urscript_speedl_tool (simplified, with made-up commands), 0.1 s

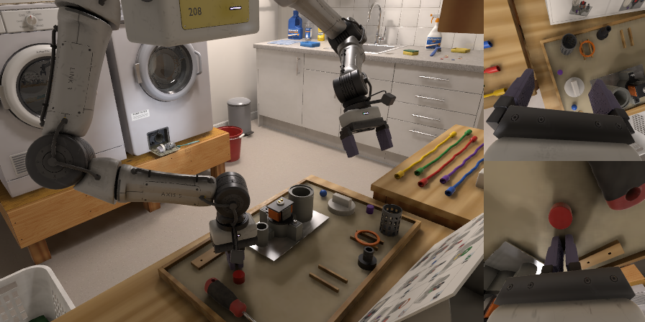R -38 546 619, 0 100 0, -96 0 -28, 8. L 316 378 834, 20 80 -56, -94 0 -34, 94. Base. Camera 570, -2 43 90, 100 4 0

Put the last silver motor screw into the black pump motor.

right: speedl(in_tool([0.000, 0.000, -0.065, 0.00, 0.00, 0.00]), a=5)
right: rq_move(255)
left: speedl(in_tool([0.000, 0.000, 0.000, 0.00, 0.00, 0.00]), a=5)
left: rq_move(0)
set_base([0.000, 0.000, 0.00])
